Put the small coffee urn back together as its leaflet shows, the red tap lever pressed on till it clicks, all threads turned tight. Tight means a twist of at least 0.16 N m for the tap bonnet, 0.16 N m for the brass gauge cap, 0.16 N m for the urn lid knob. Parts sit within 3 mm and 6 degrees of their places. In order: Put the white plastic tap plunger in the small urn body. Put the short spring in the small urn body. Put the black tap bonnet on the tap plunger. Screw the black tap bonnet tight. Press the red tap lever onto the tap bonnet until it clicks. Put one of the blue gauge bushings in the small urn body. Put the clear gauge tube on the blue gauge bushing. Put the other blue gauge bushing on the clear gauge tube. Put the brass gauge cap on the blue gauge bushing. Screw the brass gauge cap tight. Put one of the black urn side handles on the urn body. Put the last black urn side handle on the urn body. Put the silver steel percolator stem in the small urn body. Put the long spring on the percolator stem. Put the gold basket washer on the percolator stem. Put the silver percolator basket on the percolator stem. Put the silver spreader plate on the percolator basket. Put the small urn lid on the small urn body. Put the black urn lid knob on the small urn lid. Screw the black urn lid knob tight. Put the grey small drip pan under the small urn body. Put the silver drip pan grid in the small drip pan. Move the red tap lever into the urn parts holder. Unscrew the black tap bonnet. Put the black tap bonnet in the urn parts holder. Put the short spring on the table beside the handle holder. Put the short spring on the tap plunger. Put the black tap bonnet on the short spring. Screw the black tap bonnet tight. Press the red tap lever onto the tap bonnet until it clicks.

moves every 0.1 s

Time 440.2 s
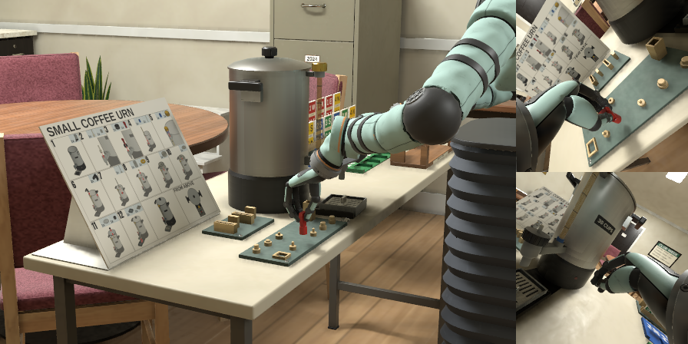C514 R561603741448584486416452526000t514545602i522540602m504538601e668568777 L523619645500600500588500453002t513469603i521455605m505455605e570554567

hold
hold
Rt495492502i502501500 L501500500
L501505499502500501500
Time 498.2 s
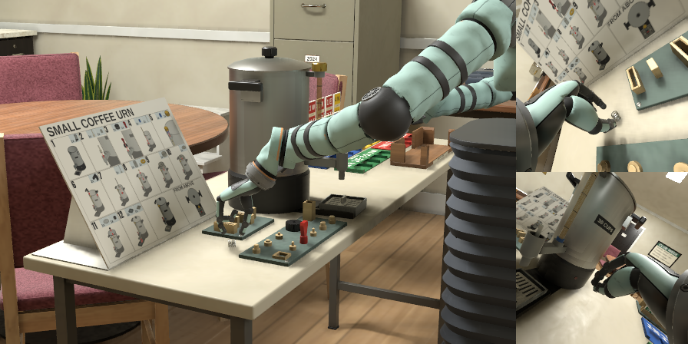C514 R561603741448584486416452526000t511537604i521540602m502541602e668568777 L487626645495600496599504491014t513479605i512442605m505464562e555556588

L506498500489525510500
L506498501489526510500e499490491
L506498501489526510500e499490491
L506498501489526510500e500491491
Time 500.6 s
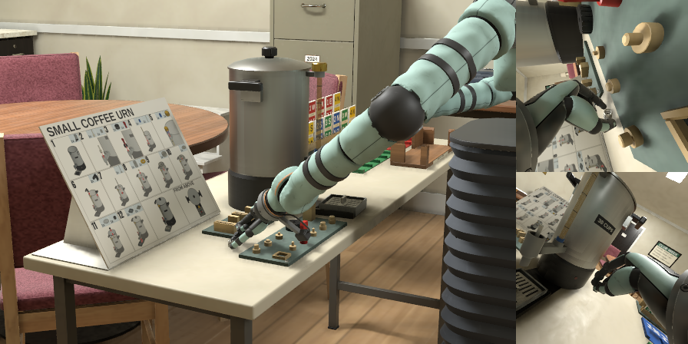C514 R561603741448584486416452526000t511537605i521540602m503541603e668568777 L488633645429571498503500400013t513479605i513442605m505464562e558555581

L501499500
Lt500497500i500503500
Lt500495500i500506500
Lt500495500
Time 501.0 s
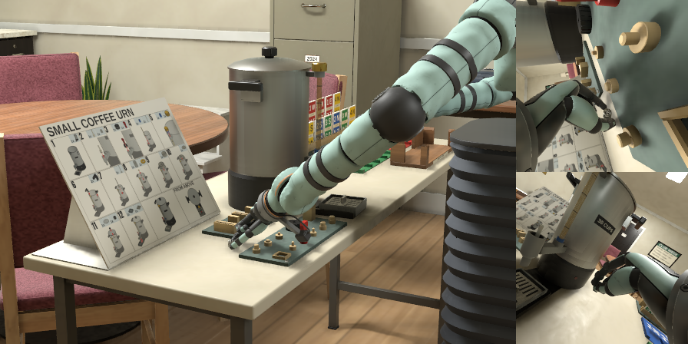C514 R561603741448584486416452526000t511537605i521540602m503541603e668568777 L488633645429571498503500400010t512477605i513445606m505464562e558555581

Lt500495500i500506500
Lt500495500i501506500
Lt500495500i501506500
Rm500499500 Lt501497499i501504499
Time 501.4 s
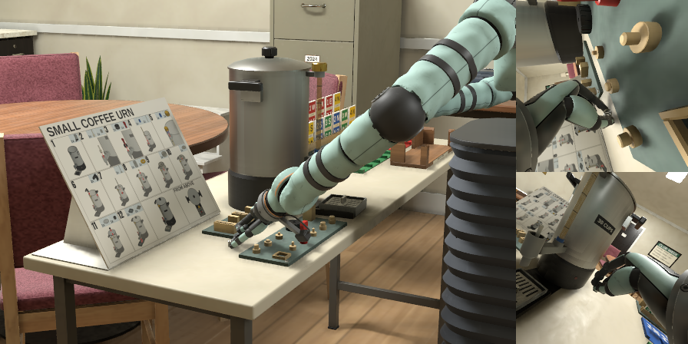C514 R561603741448584486416452526000t511537605i521540602m503541603e668568777 L488633645429571498503500400004t512473605i513449606m505464562e558555581

Lt501494498i501507497m500500498
Lm500500497
Lt500491498i501508498
Lt500493499i501506499m500500497
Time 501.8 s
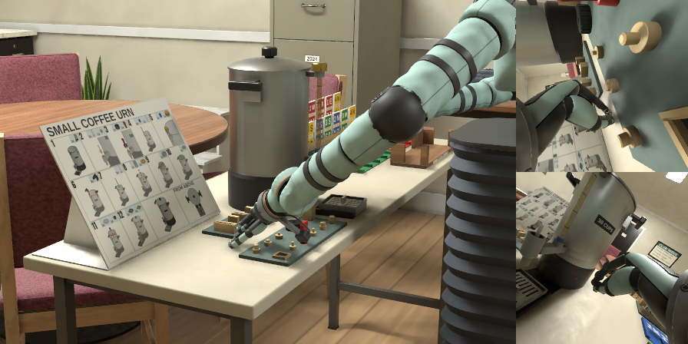C514 R561603741448584486416452526000t511537605i521540602m502541603e668568777 L488633645429571498503500400003t513473605i513450605m506463560e558555581

hold
Lt501493498i501507498m500500498
L501496501
L502486503500499499500
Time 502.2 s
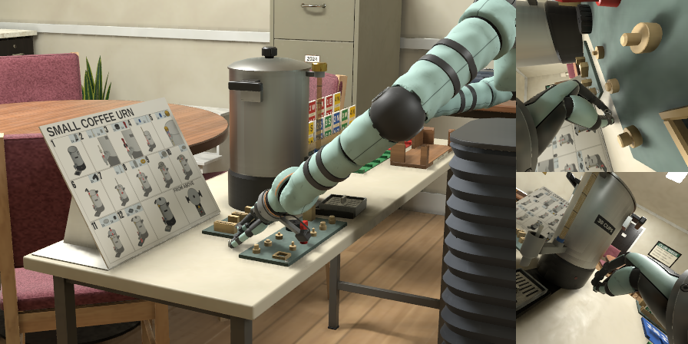C514 R561603741448584486416452526000t511537605i521540602m502541603e668568777 L488632645429571498503500400003t512472605i513450606m506463558e558555581

L505474506502498497500
L515471516506495490500
L524472526509492483500
L529473530510490479500
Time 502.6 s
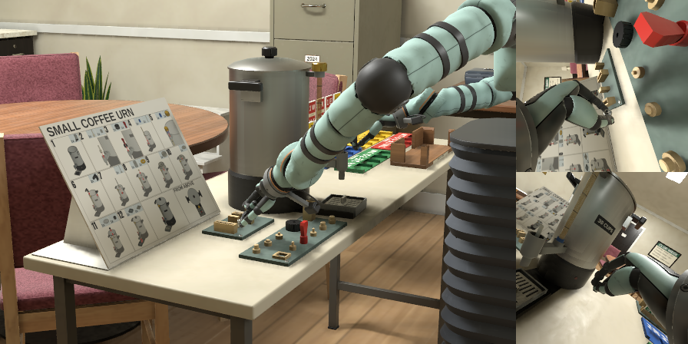C514 R561603741448584486416452526000t511537605i521540602m502541603e668568777 L494622652440580499511507401003t512472605i513450606m506463557e551541580

L531475533511490477500e482470511
L531476533512489477500t501492498i501508498m500500499e485476512
L531476533512489477500e488482512
L531475533511490477500e491486511
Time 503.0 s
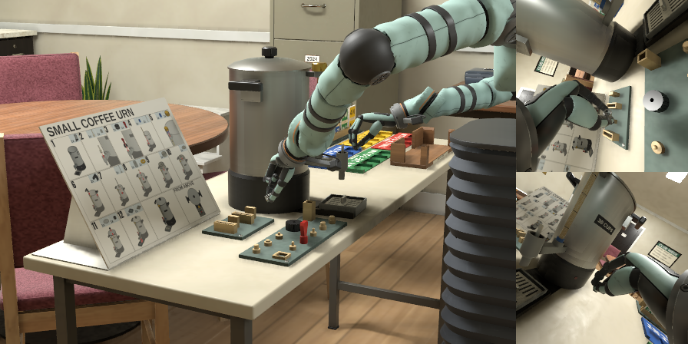C514 R561603741448584486416452526000t511537605i521540602m502541603e668568777 L509612667470595507532517407003t512472605i513450606m506463557e545531584

L531476533511490477500m500500499e493491510
L530477533512490478500e494495510
L530477533512489478500e495499510
L531477533512489478500e496503510
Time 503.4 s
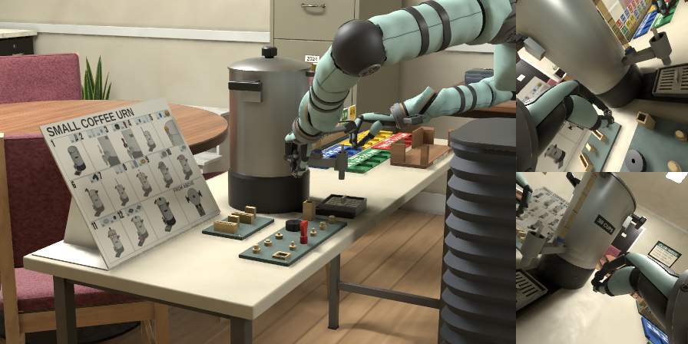C514 R561603741448584486416452526000t511537605i521540602m502541603e668568777 L523602682502598522553518417003t512472605i513450606m506463556e542529588

L531478532512490478500
L531478532512490478500
L531478532512490478500
L531479532512490478500
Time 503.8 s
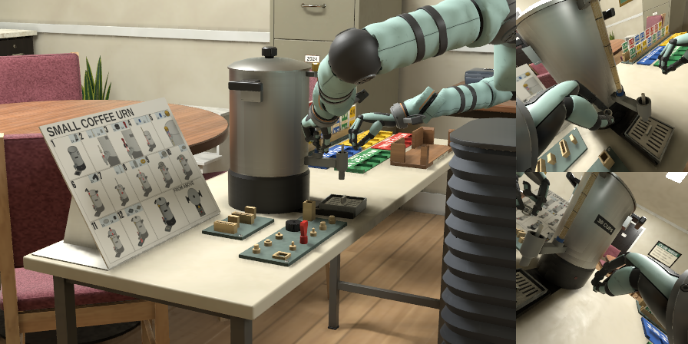C514 R561603741448584486416452526000t511537605i521540602m502541603e668568777 L538592697529587541570510429003t512472605i513450606m506463556e542533592

L529482530511490479500
L522493522509492485500
L515503514506495491500
L508504506503498496500t501493498
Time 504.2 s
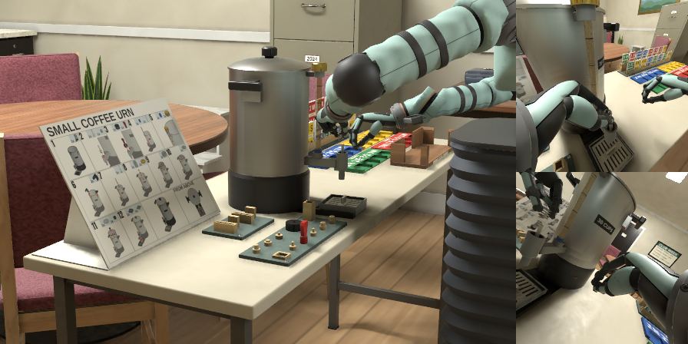C514 R561603741448584486416452526000t511537605i521540602m502541603e668568777 L548589708542572555579500439003t512472605i513450606m506463556e544544596

Li501507498
Lm500500501
L500499499500500500500
hold
L501499500
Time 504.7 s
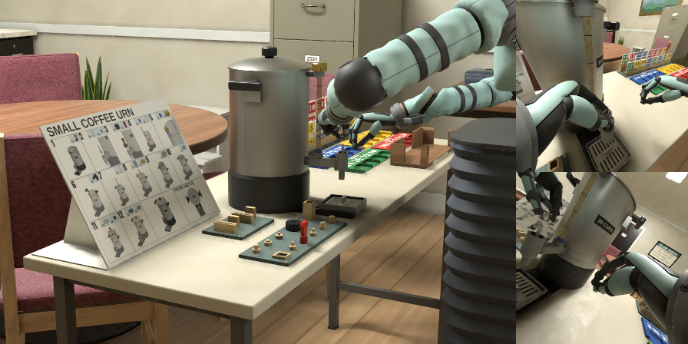C514 R561603741448584486416452526000t511537605i521540602m502541603e668568777 L548589708543571556580500439003t512472605i513450606m506463557e545545597

L502501500
L502504501
hold
hold
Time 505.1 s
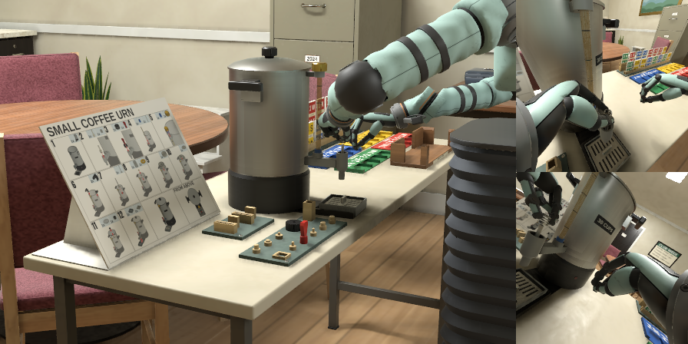C514 R561603741448584486416452526000t511537605i521540602m502541603e668568777 L549591708543571556580500439003t512472605i513450606m506463557e545546597

hold
L502501499
L502504499
L501506499
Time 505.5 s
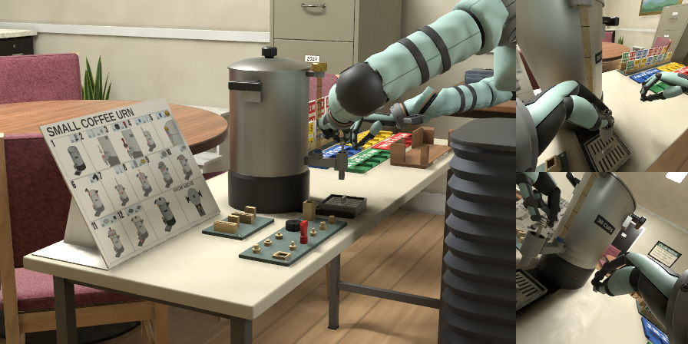C514 R561603741448584486416452526000t511537605i521540602m502541603e668568777 L549592708543571556580500439003t512472605i513450606m506463557e545547597

L501507499
L501508499
L501508499
L501504499
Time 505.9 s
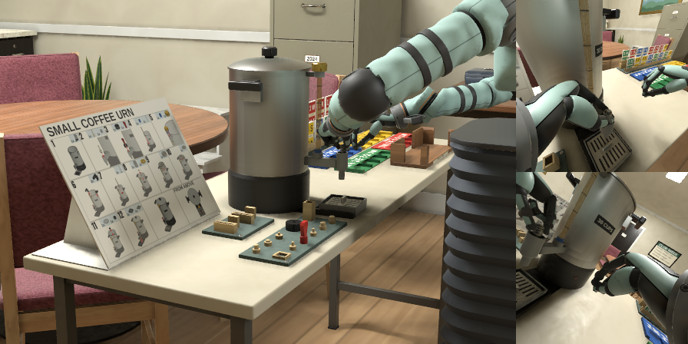C514 R561603741448584486416452526000t511537605i521540602m502541603e668568777 L549596708543571556579500439003t512472605i513450606m506463557e547550597

L501500500
hold
hold
Lt501495499i501505498
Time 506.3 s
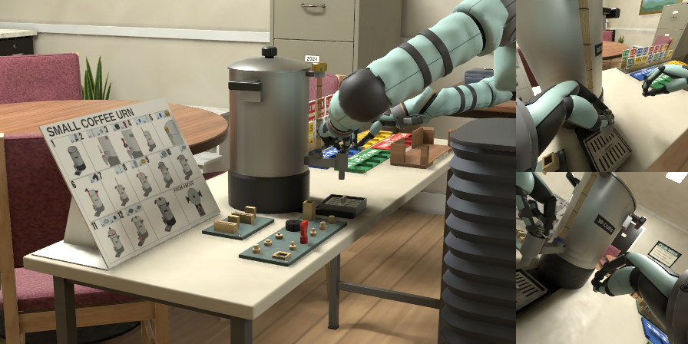C514 R561603741448584486416452526000t511537605i521540602m502541603e668568777 L549596708543571556580500439003t512472605i513450606m506463557e547550597

Lt500498500i500502500
Lt500501500i500499500
Lt500501500i500499500
Lt500502500i500498500
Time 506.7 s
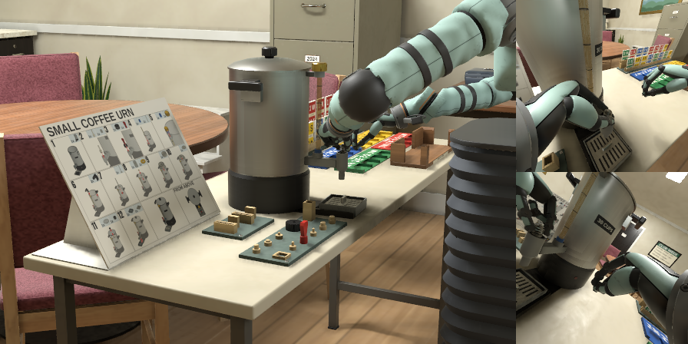C514 R561603741448584486416452526000t511537605i521540602m502541603e668568777 L549596708543571556580500439005t512474605i513449606m506463557e547550597

Lt500502500i500498500
Lt500505499i499494499m500500501
Lt500505499i499494499m500500502
Lt501503499i500495499
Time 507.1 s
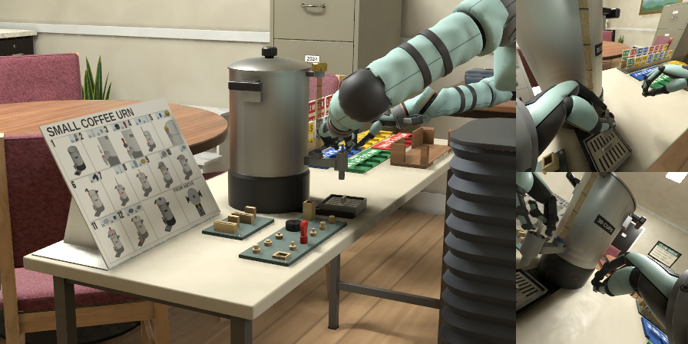C514 R561603741448584486416452526000t511537605i521540602m502541603e668568777 L549596708543571556580500439012t512478604i512443606m506463558e547550597

Lt500501500i500498500m500500502
hold
Lm500500502
Li500501500
Lm500500502
hold
L500498498
L496492494
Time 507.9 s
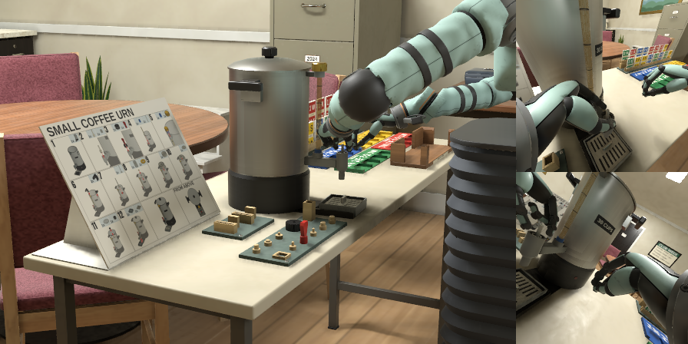C514 R561603741448584486416452526000t511537605i521540602m502541603e668568777 L549596708543571556580500439013t512479605i513443606m506463562e547550597

L494485489
L502484483e498483485
L512486480
L517492483
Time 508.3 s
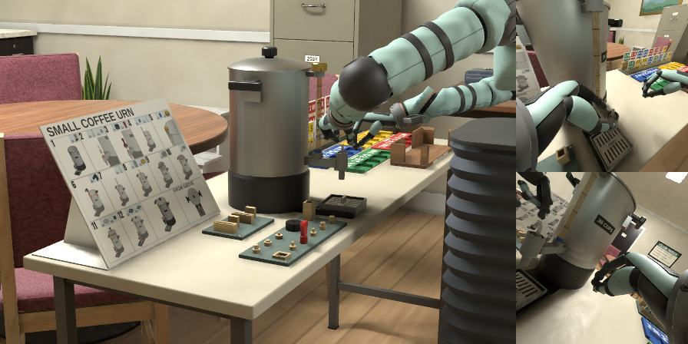C514 R561603741448584486416452526000t511537605i521540602m502541603e668568777 L549590701543571556580500440013t512479605i513443606m506463562e547544590

L516497489
L510498495
hold
hold
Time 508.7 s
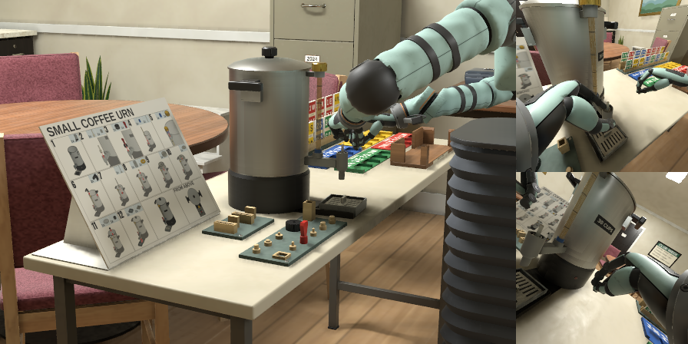C514 R561603741448584486416452526000t511537605i521540602m502541603e668568777 L554590698543571556580500439013t512479605i513443606m506463562e548545587

hold
hold
Lt500503501i500495501m499500504
Lt500513502i501485502m499497519
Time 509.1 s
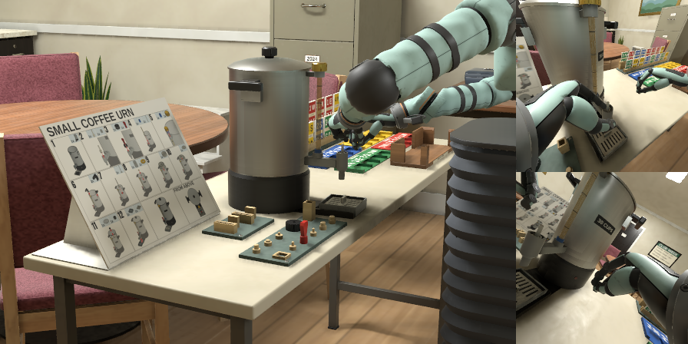C514 R561603741448584486416452526000t511537605i521540602m502541603e668568777 L554590698543571556580500439016t512480605i513440606m505464564e548545587

Lt500524500i504476500m498479536
Lt501527498i507475497m499459538
Lt501521497i505482497m499451524
Li504490498m502468508
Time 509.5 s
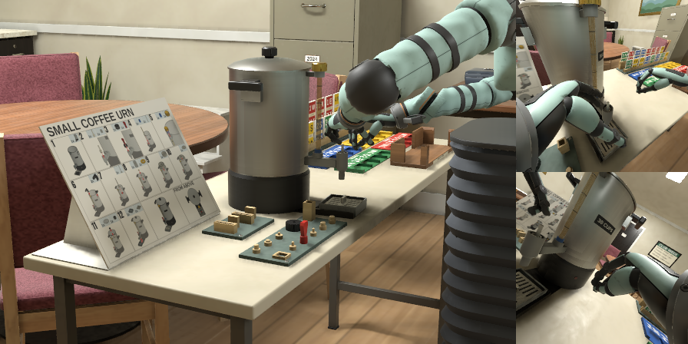C514 R561603741448584486416452526000t511537605i521540602m502541603e668568777 L554590699543571556580500439078t513508604i519412605m504421606e548545587

Lm502482500
hold
hold
Le508514497
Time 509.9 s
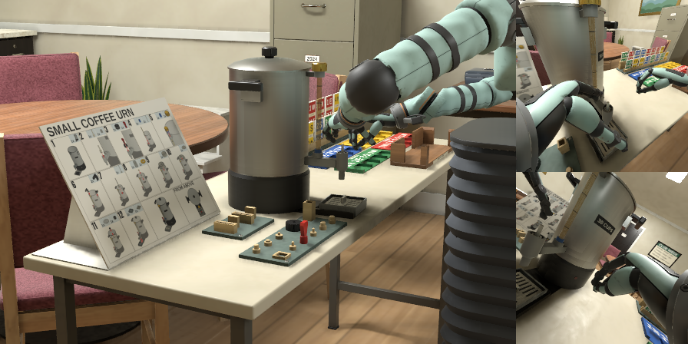C514 R561603741448584486416452526000t511537605i521540602m502541603e668568777 L554590699543571556579500439081t513511603i520411604m505411605e548545587

Le518529495
Le524536496
Le529538499
L502499500e533540503
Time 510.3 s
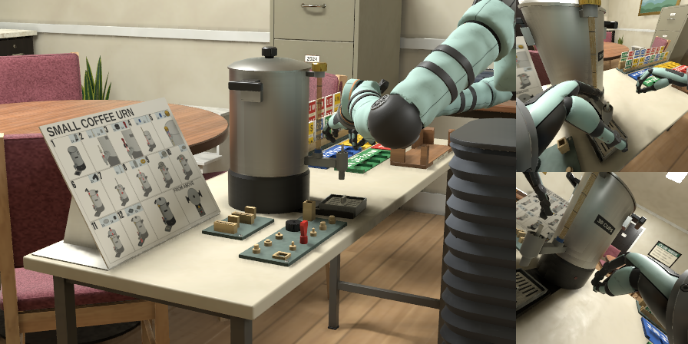C514 R561602741448584486416452526000t511537605i521540602m502541603e668568777 L554590698543571556579499439081t513511603i520411604m505411605e558559586

Le537542508
Le540542514
Le530528512
L500499500
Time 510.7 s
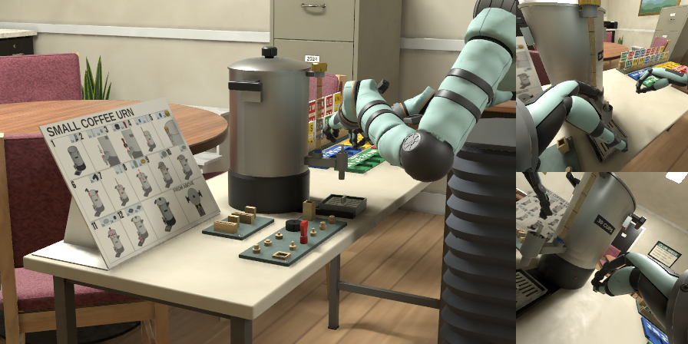C514 R561602741448584486416452526000t511537605i521540602m502541603e668568777 L554590698543571556579500439081t513511603i520411604m505411605e573575590

hold
hold
hold
L493506492496500504500t500496501i500504501m500504500
L484515484491500507500t500491501i500509501m500510500
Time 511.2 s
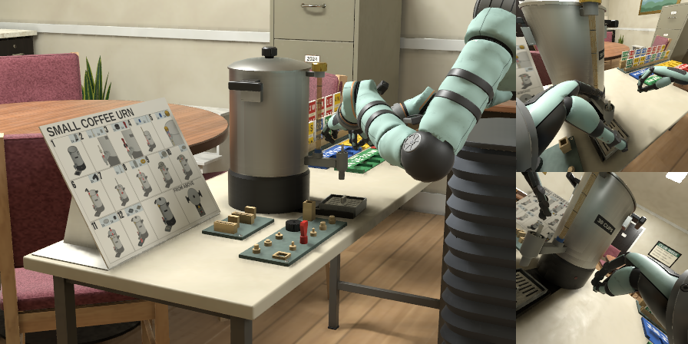C514 R561603741448584486416452526000t511537605i521540602m502541603e668568777 L552592697541573554579500439081t513510603i520412605m505411605e573575589

L478520479487500509500t499487501i500512500m500513500
L474524476485500511500t499487500m500512500
L473525474485500512500t500490500i500508499m500506500
L473525474485500512500t500495500m500505500
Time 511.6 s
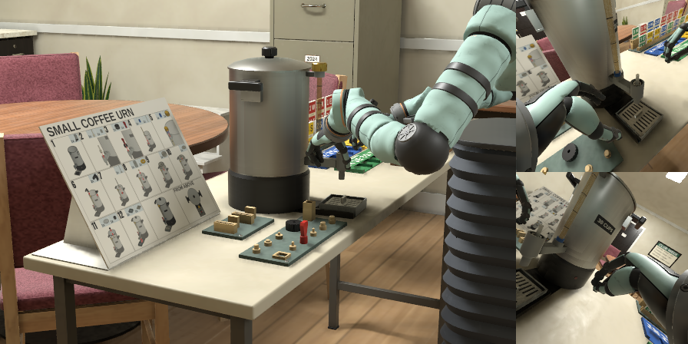C514 R561603741448584486416452526000t511537605i521540602m502541603e668568777 L540603686529588537579500439057t513495604i520425605m505425605e570570586

L473525475485500512500t500496500i500503500m500502500
L473525476484500512500t500494500i500503500m500504500
L474525476484500512500t500499500i500501500m500501500
L474525476485500512500m500502500
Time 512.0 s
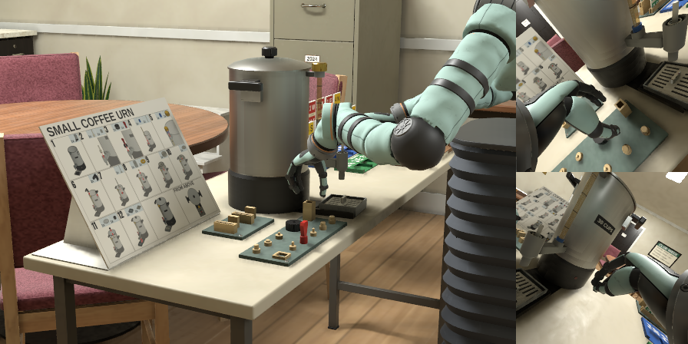C514 R561603741448584486416452526000t511537605i521540602m502541603e668568777 L527615675512598515579500439049t513490605i520429605m505429605e568568585

L478521479488500510500
L484515484490500508500
L492507491
hold
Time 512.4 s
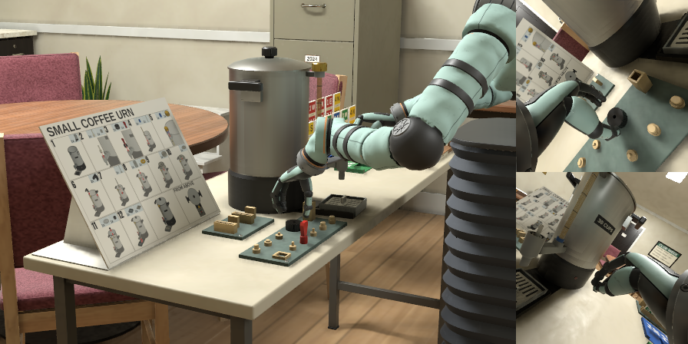C514 R561603741448584486416452526000t511537605i521540602m502541603e668568777 L519623667501600500579500439050t513492604i520429605m505429605e568569586

L501499500
hold
L501500500
L502505501499499501500
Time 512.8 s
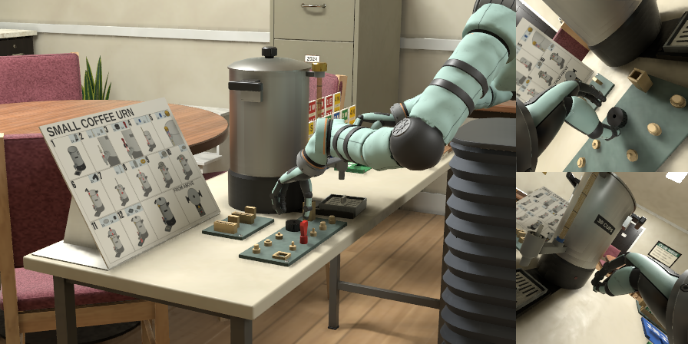C514 R561603741448584486416452526000t511537605i521540602m502541603e668568777 L519624667500600500579500439050t513492604i520429605m505429605e568569586

L503512501
L502514501
L502513500
L501507499
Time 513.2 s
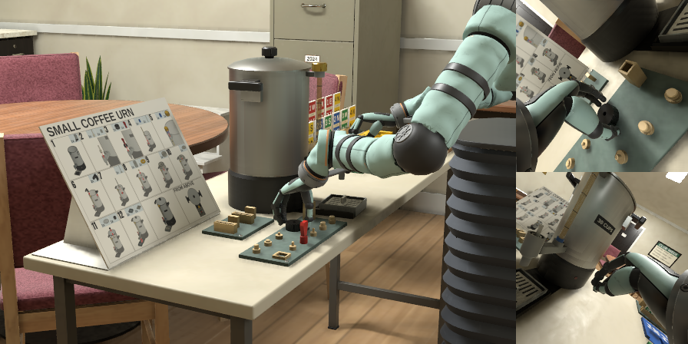C514 R561603741448584486416452526000t511537605i521540602m502541603e668568777 L520630668500600499580500440050t513492604i520429605m505429605e570571588

hold
hold
Lt500497500i500503500m500503500
Lt500495500i500505500m500505500
Li500505500m500505500
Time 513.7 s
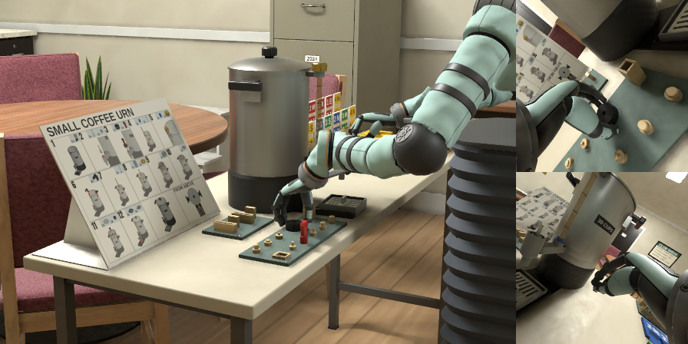C514 R561603741448584486416452526000t511537605i521540602m502541603e668568777 L520630668500600500580500440044t513489605i520433605m505433605e570571588

Lt500496500i500505500m500505500
Lt500496500i500505500m500505500
Lt500496500i500505500m500505500
Lt500496500i500504500m500505500
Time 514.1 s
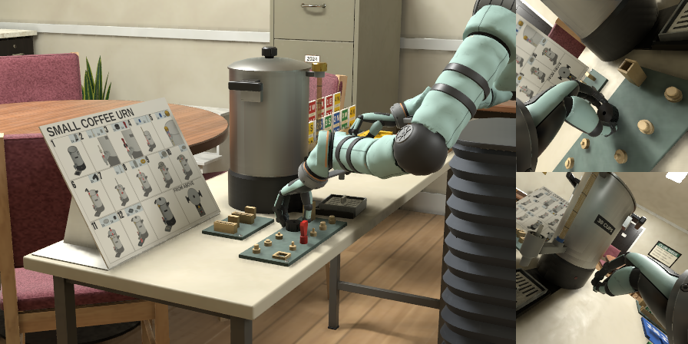C514 R561603741448584486416452526000t511537605i521540602m502541603e668568777 L520630668500600499580500440034t513485605i520438605m505438605e570571588

Lt500496500i500504500m500505500
Lt500501500i500504500m501500500
L501499500t500499500i501500500m500501500
Lt500492499i500502500m500503499
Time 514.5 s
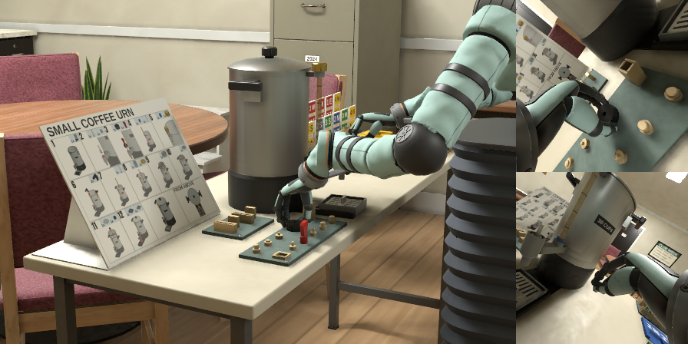C514 R561603741448584486416452526000t511537605i521540602m502541603e668568777 L520630668500600499580500440033t513485605i520440605m506440605e570572588

Lt501484497i499504499m499507498
Lt501482496i499507498m500508497
Lt501484496
Lt501483496i499509498m500510497
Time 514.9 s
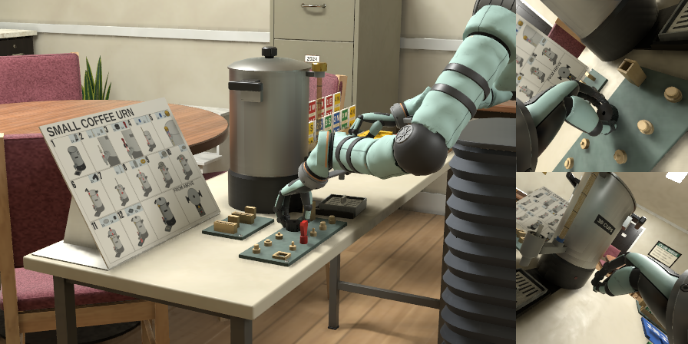C514 R561603741448584486416452526000t511537605i521540602m502541603e668568777 L520630668500600499580500440029t513482604i520441605m506440605e570572588

hold
hold
L502485502
L505471507500498500500
L513465517500495500500
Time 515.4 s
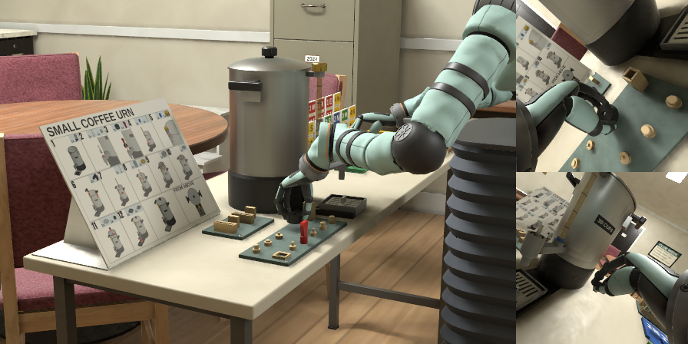C514 R561603741448584486416452526000t511537605i521540602m502541603e668568777 L521624669499600500580500441029t513483605i520441605m506440605e569571588

L520464527500493500500
L523463533500492500500
L524463534500492500500
L524463534500492500500
